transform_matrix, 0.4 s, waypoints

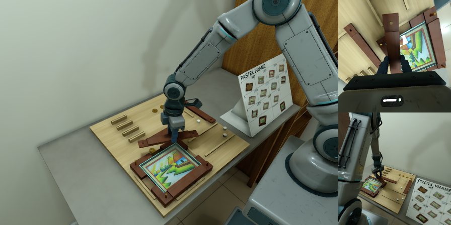R 512 136 122, -1 0 -100, -86 52 1, 33. Base. Camera 140 612 731, 49 -60 -63, -75 -66 4
matrix: -0.516 -0.856 -0.005 0.512 -0.856 0.516 0.001 0.136 0.002 0.005 -1.000 0.122; gripper: 0.033
base: 0.000 0.000 0.000

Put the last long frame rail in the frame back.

matrix: -0.265 -0.964 0.001 0.535 -0.964 0.265 0.002 0.163 -0.002 0.000 -1.000 0.117; gripper: 0.023
